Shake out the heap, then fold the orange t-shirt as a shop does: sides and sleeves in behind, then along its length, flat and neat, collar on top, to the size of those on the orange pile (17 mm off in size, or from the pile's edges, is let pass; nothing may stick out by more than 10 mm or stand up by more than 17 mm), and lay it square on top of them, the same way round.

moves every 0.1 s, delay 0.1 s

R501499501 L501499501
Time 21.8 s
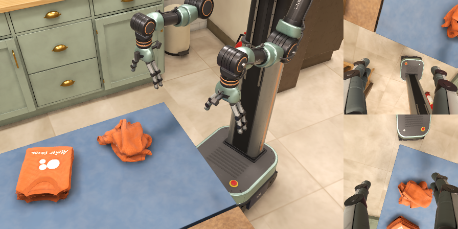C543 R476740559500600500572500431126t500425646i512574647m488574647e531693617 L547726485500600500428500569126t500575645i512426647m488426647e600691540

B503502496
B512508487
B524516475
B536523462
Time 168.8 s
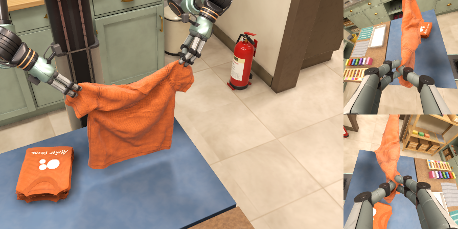C543 R432684467568573507542469415000t500482643i512495644m488496644e361686522 L512684506453573451459531586000t500502645i512492647m488495646e513679600

hold
hold
hold
hold
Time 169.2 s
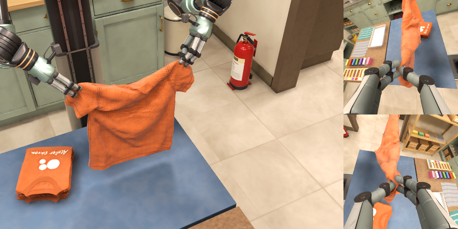C543 R432684467568573507542469415000t500482643i512495644m488496644e361686522 L512684506453573451459531586000t500502645i512492647m488495646e513679600

hold
hold
R499499501502500500500 L500500501501500502500
R498501500504500500500 L501501501503500503500
R498502498506500500500 L503502500504500504500
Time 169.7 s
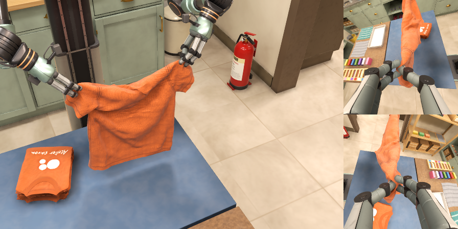C543 R432684467568573509542471414000t500482643i512495644m488496644e361685521 L512684506451573452458529586000t500502645i512492647m488495646e513679599

R498503497507499501500 L503503499505500505500
R498504496508499501500 L503504499506500506500
R498504497508499501500 L503504500506500506500
R497504497508500501500 L504504500505500506500
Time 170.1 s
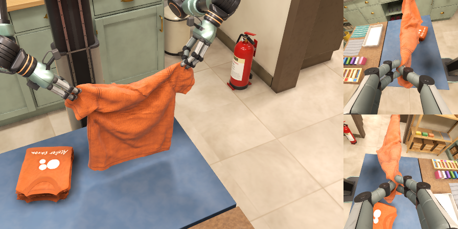C543 R432686466567572518543481412000t500482643i512495644m488496644e362683518 L514686506445572458456518588000t500502645i512492647m488495646e513678595

R497503497508500501500 L503504500505501506500
R497504497508500500500 L503504500506501506500
R498504497508499500500 L503503500506500506500
R498503497507499501500 L502503500505500505500
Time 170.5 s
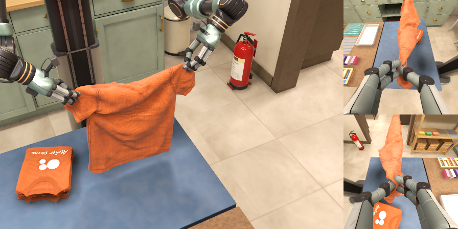C543 R431688464566570526544492410000t500482643i512495644m488496644e362681515 L515688505439570464456507589000t500502645i512492647m488495646e514676591

R499502499505500501500 L501502500503500503500
R499501501
hold
L500498502500500500500
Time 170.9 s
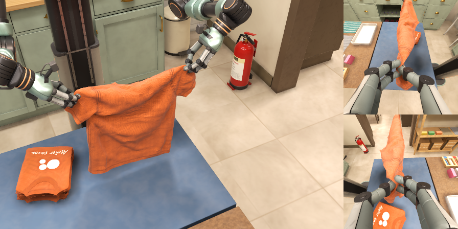C543 R431689464566569529544497410000t500482643i512495644m488496644e363680513 L516689505437569466456504590000t500502645i512492647m488495646e514675589

hold
hold
hold
L499499501
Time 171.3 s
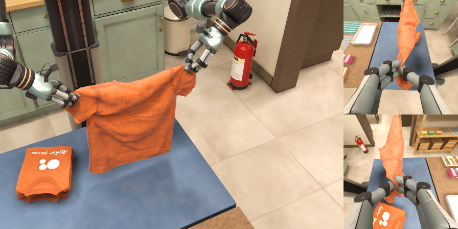C543 R431689464566569529544496410000t500482643i512495644m488496644e363680513 L516689505436569466456503590000t500502645i512492647m488495646e514675589

hold
hold
hold
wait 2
L499499501
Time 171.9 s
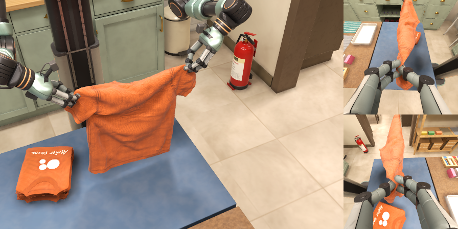C543 R431689464566569529544496410000t500482643i512495644m488496644e363680513 L516689505436569466456503590000t500502645i512492647m488495646e514675589

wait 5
R502499496498500499500 L502499497498500499500
R505500492495500498500 L505500492496500497500
R509501486492500498500 L509501487494500495500
R511503483490500497500 L512503484492499494500
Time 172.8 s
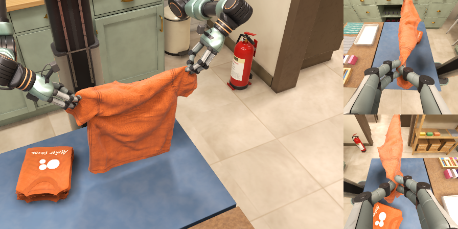C543 R434689459567570524544488411000t500482643i512495644m488496644e364679513 L519689501440570462456511589000t500502645i512492647m488495646e514674588

R513504481489501497500 L514505482491499494500
R513506481489501497500 L514506481490499493500
R513506482489501497500 L513506482490499493500
R513508482489500496500 L513507483490499493500
